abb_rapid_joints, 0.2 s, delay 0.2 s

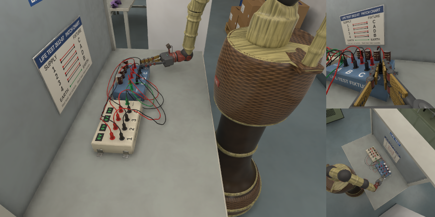R joints 60 60 62 49 109 83 8, 538 -351 85, 98 19 -9, 19 -98 0, 11. Torso joints 408. Base. Camera 522 748 730, -7 -73 -68, -100 9 0
MoveAbsJ [59.7,60.3,61.9,49.4,108.6,82.5,7.7], vmax, fine, tool0;
g_MoveTo 10.8;
Set_torso [407.7];
Set_base [0.0,0.0,0.0];

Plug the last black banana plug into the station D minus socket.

MoveAbsJ [59.7,60.6,61.8,49.1,108.6,83.0,7.8], vmax, fine, tool0;
g_MoveTo 26.0;
Set_base [-0.1,-0.1,0.0];
